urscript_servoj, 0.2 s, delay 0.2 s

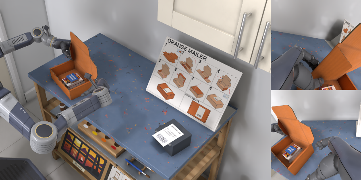R joints 74 75 -92 77 133 -57 -12, 513 -265 906, -17 74 -64, 97 23 0, 94, tips 15 -8 124, 24 101 126, 6 101 125, -10 41 66, -22 39 60. L joints 27 43 -45 65 88 -51 11, 624 24 879, -11 -91 -41, -99 13 0, 21, tips 14 -21 124, 24 -55 126, 6 -58 125, -10 -40 65, -21 -39 58. Torso joints 507. Base. Camera -169 -1323 2039, 50 54 -68, 74 -67 0
servoj([1.2918, 1.3170, -1.6105, 1.3498, 2.3153, -0.9910, -0.2121]) # right
rq_move(5) # right
set_thumb([0.015, -0.008, 0.124]) # right
set_index([0.024, 0.101, 0.126]) # right
set_middle([0.006, 0.101, 0.125]) # right
set_ring([-0.010, 0.041, 0.066]) # right
set_little([-0.022, 0.039, 0.060]) # right
servoj([0.4677, 0.7517, -0.7901, 1.1259, 1.5333, -0.8820, 0.1936]) # left
rq_move(200) # left
set_thumb([0.014, -0.021, 0.124]) # left
set_index([0.024, -0.055, 0.126]) # left
set_middle([0.006, -0.058, 0.125]) # left
set_ring([-0.010, -0.040, 0.065]) # left
set_little([-0.021, -0.039, 0.058]) # left
set_torso([0.507])
set_base([0.000, 0.000, 0.0000])

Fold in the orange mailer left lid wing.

set_thumb([0.015, -0.008, 0.125]) # right
set_index([0.024, 0.101, 0.125]) # right
servoj([0.4864, 0.7408, -0.7905, 1.1443, 1.5284, -0.8940, 0.1944]) # left
rq_move(133) # left
set_thumb([0.015, -0.012, 0.124]) # left
set_index([0.023, -0.072, 0.125]) # left
set_middle([0.006, -0.071, 0.125]) # left
set_little([-0.021, -0.040, 0.059]) # left
set_base([0.000, 0.000, -0.0003])
